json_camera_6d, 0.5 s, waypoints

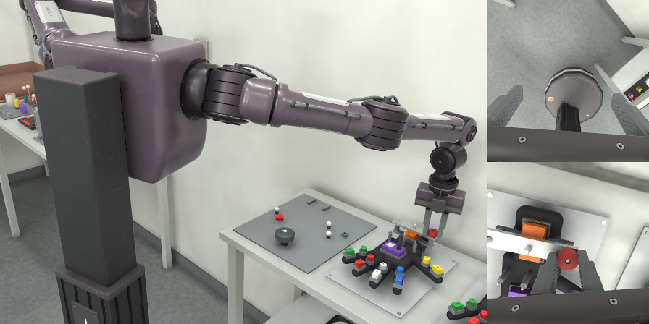R 497 179 1216, -1 91 41, 89 20 -42, 24. L -292 -198 1490, -1 91 41, 99 6 -11, 110. Base. Camera 747, 1 -91 -41
{"right": {"position": [0.497, 0.179, 1.216], "rotation": [0.464, -0.360, 0.809, 0.886, 0.199, -0.420], "gripper": 0.024}, "left": {"position": [-0.292, -0.198, 1.490], "rotation": [0.125, -0.402, 0.907, 0.992, 0.059, -0.111], "gripper": 0.110}, "base": [0.000, 0.000, 0.000]}

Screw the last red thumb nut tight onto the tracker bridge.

{"right": {"position": [0.498, 0.179, 1.217], "rotation": [0.470, -0.360, 0.806, 0.883, 0.201, -0.425], "gripper": 0.039}, "left": {"position": [-0.292, -0.198, 1.490], "rotation": [0.125, -0.401, 0.907, 0.992, 0.058, -0.111], "gripper": 0.110}, "base": [0.000, 0.000, 0.000]}
